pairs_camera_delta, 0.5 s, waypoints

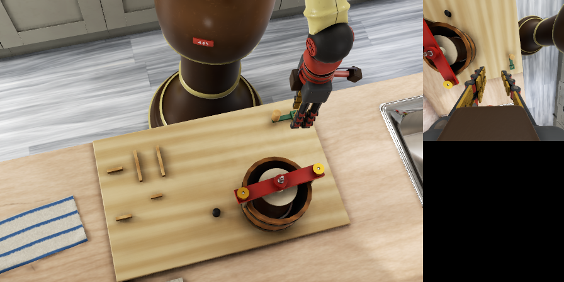R 207 -67 1143, -4 42 91, -6 -91 42, 40. Base. Camera 2141, 4 -41 -91

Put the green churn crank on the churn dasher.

position x=-28 y=-30 z=+129 rotation rx=+1.0 ry=-4.4 rz=-8.8 | base forward=+0 left=+0 turn_left=+0.0
